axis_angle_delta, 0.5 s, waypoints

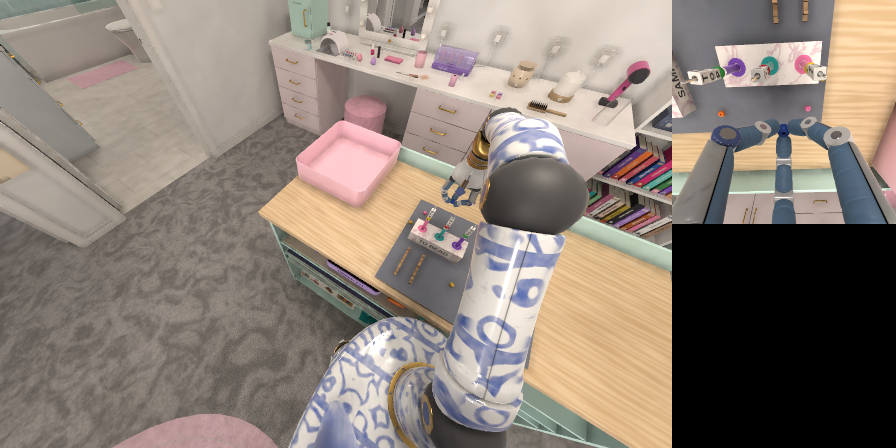R 584 134 177, 1 -1 -100, 55 83 0, 11, tips 0 -14 146, 12 7 146, -11 6 146. Base. Camera 0 190 717, 47 31 -83, 55 -83 0

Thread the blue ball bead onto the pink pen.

position: -5.8 3.7 3.5; rotation: 0.00 0.09 1.00 1.9; gripper: 0.0; thumb: 0.0 0.3 -0.1; index: -0.5 -0.2 -0.3; middle: 0.5 -0.3 -0.3
base: 0.0 0.0 0.0
